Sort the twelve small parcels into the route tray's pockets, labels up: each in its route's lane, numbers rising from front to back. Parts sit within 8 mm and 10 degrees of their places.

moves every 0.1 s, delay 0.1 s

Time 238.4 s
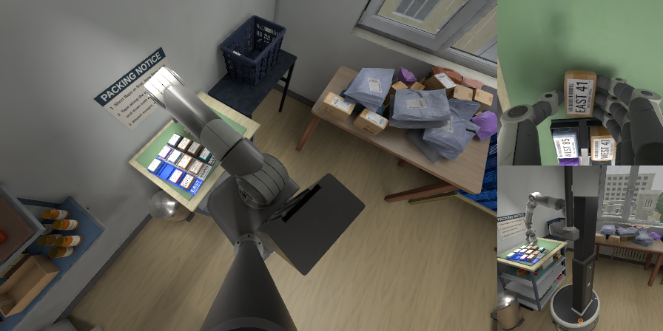C569 R403734408500600501585500447048t500462676i530533678m500533678r470533678e441597347

Rt500509498i500499499m500498499r500499499
R500494499i500498499r500498499
R499482497t500507499i500497499m500496499r500497499
R496471490500499500500t500506499i500496499r500496499
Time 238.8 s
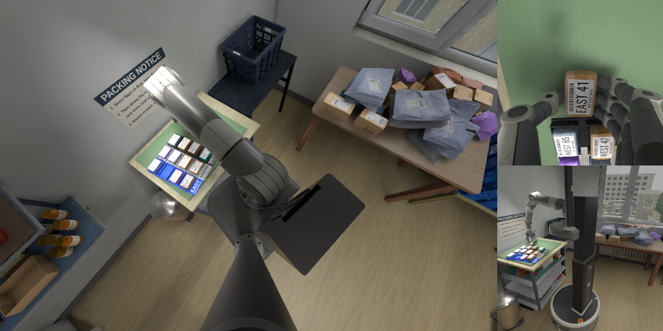C569 R403732407500600500585500447047t500464676i530535678m500535678r470535678e442596346

R492466478
R488469466500499500500
R485478457500498500500e494469475
R484488452
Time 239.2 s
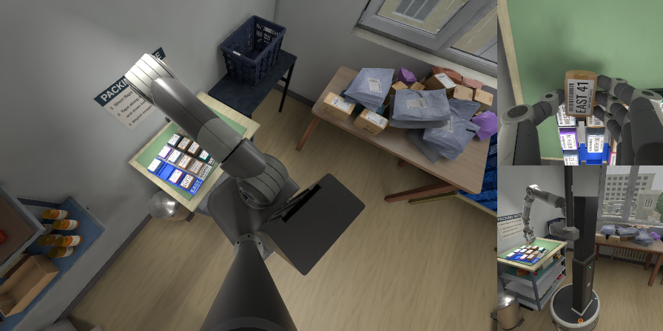C569 R399719396500600501585501448047t500464676i530534678m500534678r470534678e440582339

R484494450499498499500
R483498449499497499500
R482499450
R483500450500498500500
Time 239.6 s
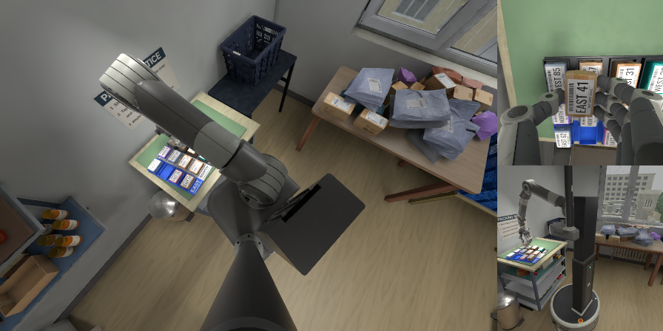C569 R392716374500600501587500451047t500464676i530534678m500534678r470534678e436573327

R483500450500498500500
R483501450499498500500e491494473
R483501450499498500500e491496471
R483503451500498500500e489500464
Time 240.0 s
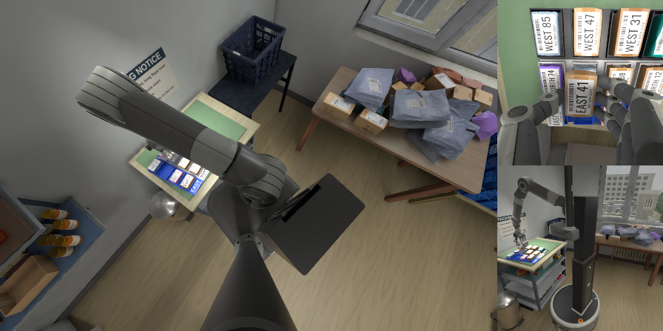C569 R385717352500600500589500453047t500464676i530534678m500534678r470534678e432570314

R484507452500498499500e487505460
R487511461500498499500e487510466
R491515475e490512478
R496513487e494510492
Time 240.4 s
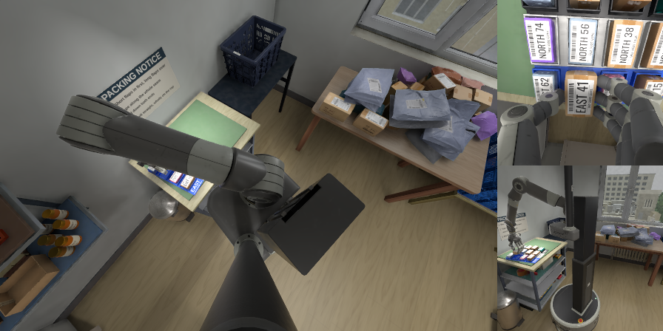C568 R379721333501600501590500456047t500464676i530534678m500534678r470534678e426572298

hold
hold
hold
R500500500
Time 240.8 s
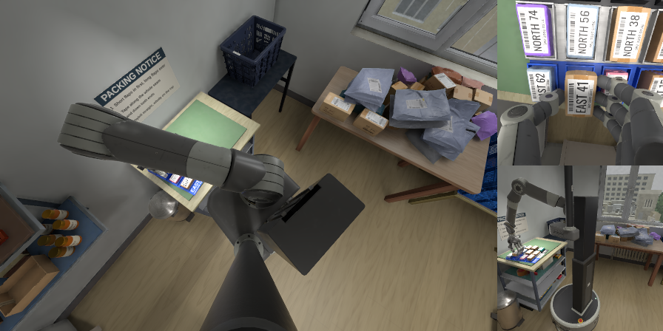C569 R378723331501600500590500456047t500464676i530534678m500534678r470534678e425575295

R499504500500499501500
R499512500
R499517500
R500518500
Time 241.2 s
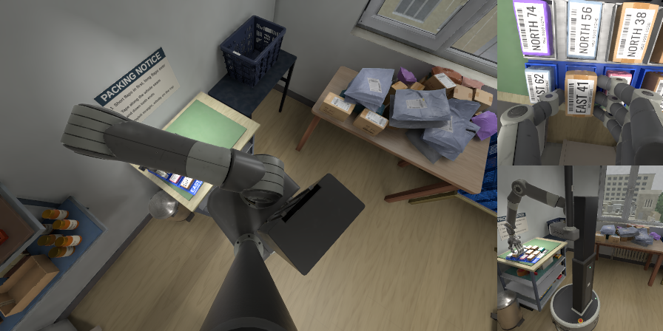C569 R377727331500600500590500457047t500464676i530534678m500534678r470534678e424576296

R500515500
R500511500
R501506500
R500502500
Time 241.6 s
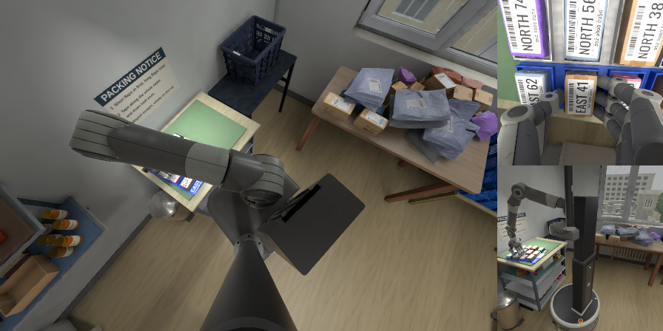C569 R377733331500600500590500457047t500464676i530534678m500534678r470534678e422582297

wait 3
Ri500497500r500497500
Rt500503500i500499500m500498500r500499500
Rt500499500i500501500m500501500r500501500
Rt500498500i500502500m500502500r500502500
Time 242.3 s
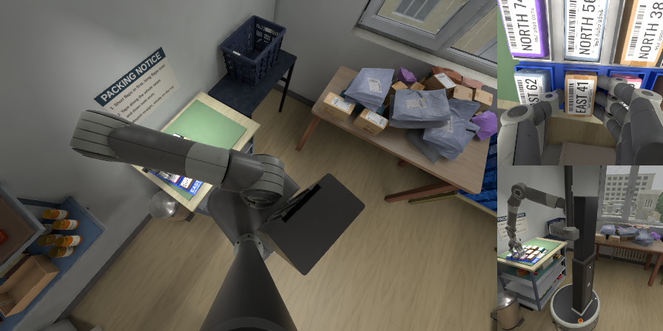C569 R377733331500600500590500457047t500463676i530534678m500534678r470534678e422582297

Rt500497500i500503500m500503500r500503500
Ri500503500m500503500r500503500
hold
Rm500502500
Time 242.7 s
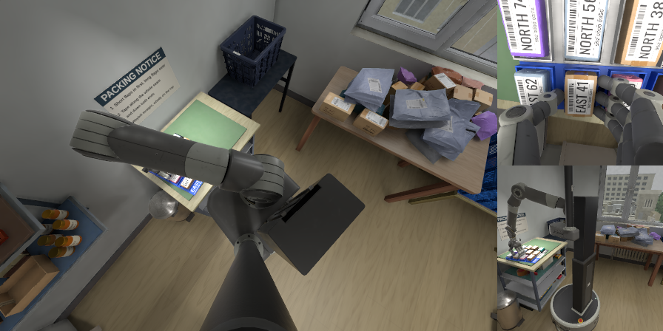C569 R377733331500600500590500457053t500460676i530537678m500537678r470537678e422582297

Rm500501500
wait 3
Rm500501500
R500495500
R501483500
